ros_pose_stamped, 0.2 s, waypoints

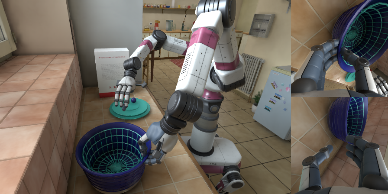R 555 291 168, 12 78 -62, 10 61 79, 32, tips 0 -26 145, 23 24 146, 0 24 146, -23 24 146. L 436 553 135, 39 -14 -91, 85 -31 42, 0, tips 0 9 145, 23 -4 146, 0 -8 147, -23 -4 146. Camera 441 964 567, 1 -89 -46, -100 -3 2
right_pose: {position: {x: 0.5551, y: 0.2908, z: 0.1685}, orientation: {x: 0.071, y: 0.897, z: 0.436, w: 0.032}}
right_gripper: {position: 0.0321}
right_thumb: {thumb_x: 0.0000, thumb_y: -0.0257, thumb_z: 0.1450}
right_index: {index_x: 0.0230, index_y: 0.0241, index_z: 0.1462}
right_middle: {middle_x: 0.0000, middle_y: 0.0241, middle_z: 0.1462}
right_ring: {ring_x: -0.0230, ring_y: 0.0241, ring_z: 0.1462}
left_pose: {position: {x: 0.4357, y: 0.5526, z: 0.1347}, orientation: {x: 0.801, y: 0.559, z: 0.123, w: 0.175}}
left_gripper: {position: 0.0000}
left_thumb: {thumb_x: 0.0000, thumb_y: 0.0086, thumb_z: 0.1446}
left_index: {index_x: 0.0230, index_y: -0.0036, index_z: 0.1460}
left_middle: {middle_x: 0.0000, middle_y: -0.0081, middle_z: 0.1471}
left_ring: {ring_x: -0.0230, ring_y: -0.0042, ring_z: 0.1463}

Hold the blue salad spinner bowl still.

right_pose: {position: {x: 0.5551, y: 0.2908, z: 0.1684}, orientation: {x: 0.071, y: 0.897, z: 0.436, w: 0.032}}
right_gripper: {position: 0.0322}
right_thumb: {thumb_x: 0.0000, thumb_y: -0.0259, thumb_z: 0.1451}
right_index: {index_x: 0.0230, index_y: 0.0244, index_z: 0.1462}
right_middle: {middle_x: 0.0000, middle_y: 0.0244, middle_z: 0.1462}
right_ring: {ring_x: -0.0230, ring_y: 0.0244, ring_z: 0.1462}
left_pose: {position: {x: 0.4413, y: 0.5358, z: 0.1348}, orientation: {x: 0.811, y: 0.544, z: 0.118, w: 0.179}}
left_thumb: {thumb_x: 0.0000, thumb_y: -0.0059, thumb_z: 0.1371}
left_index: {index_x: 0.0230, index_y: 0.0017, index_z: 0.1432}
left_middle: {middle_x: 0.0000, middle_y: 0.0034, middle_z: 0.1422}
left_ring: {ring_x: -0.0230, ring_y: 0.0025, ring_z: 0.1432}
